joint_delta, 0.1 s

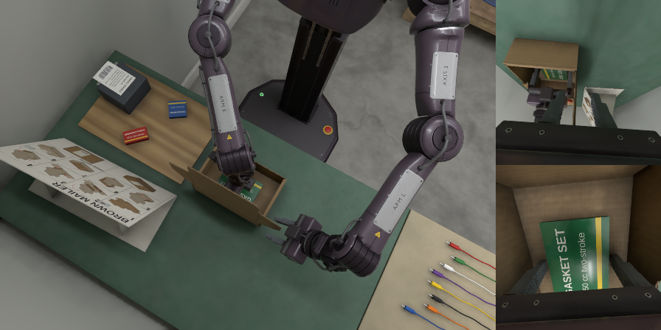R joints 64 -9 -101 34 -64 -9 44, 515 26 816, 0 0 -100, -100 0 0, 101. L joints 65 32 -74 41 -72 30 4, 597 185 956, 0 -71 -71, 100 0 0, 40. Torso joints 859. Base. Camera 773 167 1974, -27 -13 -95, -51 86 3

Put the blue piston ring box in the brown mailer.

R523535522576470481532500 L500500501501500499501500 B500500500
